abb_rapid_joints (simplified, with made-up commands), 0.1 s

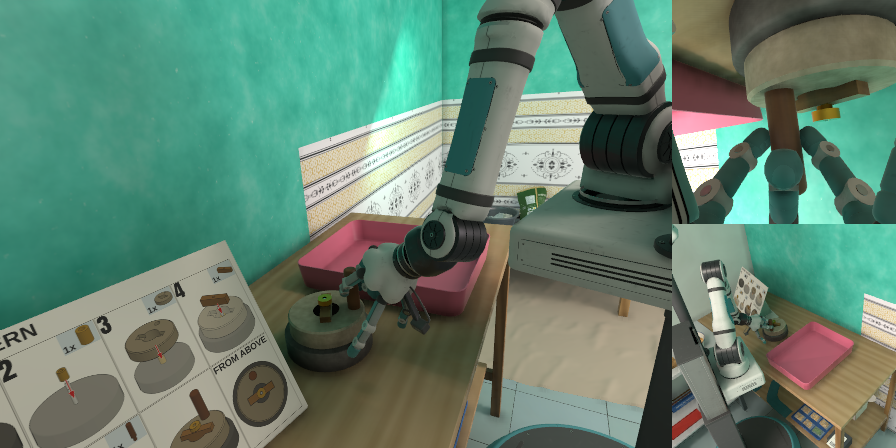R joints -70 29 132 86 -48 -50, 382 354 118, 79 0 -62, 55 45 70, 83, tips 0 -108 135, 112 -36 129, 12 16 152, 12 -17 93, -18 -5 151. Torso joints 668. Base. Camera -72 804 489, 69 -63 -34, -70 -71 -10
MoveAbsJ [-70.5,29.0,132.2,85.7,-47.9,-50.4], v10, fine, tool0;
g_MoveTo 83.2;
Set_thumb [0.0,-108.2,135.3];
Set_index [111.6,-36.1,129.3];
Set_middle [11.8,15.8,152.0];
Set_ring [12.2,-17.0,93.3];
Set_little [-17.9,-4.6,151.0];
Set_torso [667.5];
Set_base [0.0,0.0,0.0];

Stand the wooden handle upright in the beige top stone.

MoveAbsJ [-70.4,29.1,132.2,85.6,-47.8,-50.4], v10, fine, tool0;
g_MoveTo 92.5;
Set_thumb [0.0,-117.2,129.3];
Set_index [111.4,-36.3,129.5];
Set_middle [16.3,22.3,152.0];
Set_ring [12.4,-17.0,93.0];
Set_little [-24.9,-7.6,151.0];
Set_base [0.2,0.2,0.0];
